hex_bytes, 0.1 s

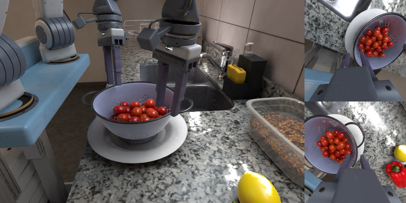R 29 205 355, -10 99 6, 70 12 -71, 32. L -114 210 511, 2 97 -26, 66 -21 -72, 32. Camera 506, -1 48 88, 100 2 0

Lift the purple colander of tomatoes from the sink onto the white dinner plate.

80180175180080080018280080574D80B7FB7FE193
